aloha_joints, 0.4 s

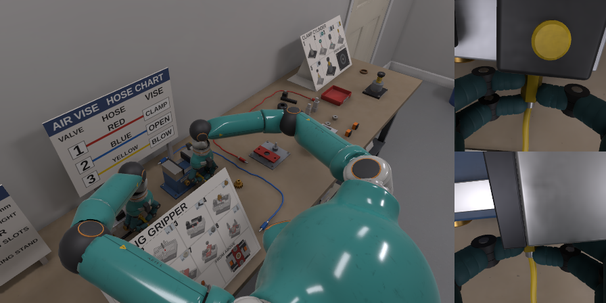R joints 90 47 -67 83 -98 88 -32, 561 -136 41, 4 0 -100, -6 -100 0, 6, tips 0 -13 131, 12 11 132, -12 9 131. L joints 112 46 -103 81 -75 67 -34, 563 124 39, 3 1 -100, 4 -100 -1, 6, tips 0 13 128, 12 -12 131, -12 -10 130. Torso joints 448. Base. Camera -29 376 884, 50 -55 -67, -74 -67 -1
[1.958, 0.801, -1.791, 1.405, -1.310, 1.175, -0.591, 0.05, 0.000, 0.013, 0.128, 0.012, -0.012, 0.131, -0.012, -0.010, 0.130, 1.578, 0.816, -1.170, 1.446, -1.710, 1.535, -0.556, 0.05, 0.000, -0.013, 0.131, 0.012, 0.011, 0.132, -0.012, 0.009, 0.131, 0.448, 0.000, 0.000, 0.000]

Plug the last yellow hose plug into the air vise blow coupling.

[1.957, 0.801, -1.793, 1.409, -1.311, 1.174, -0.589, 0.14, 0.000, 0.018, 0.130, 0.012, -0.016, 0.130, -0.012, -0.017, 0.131, 1.577, 0.818, -1.171, 1.453, -1.710, 1.536, -0.550, 0.13, 0.000, -0.019, 0.130, 0.012, 0.017, 0.131, -0.012, 0.015, 0.131, 0.448, 0.000, 0.000, 0.000]
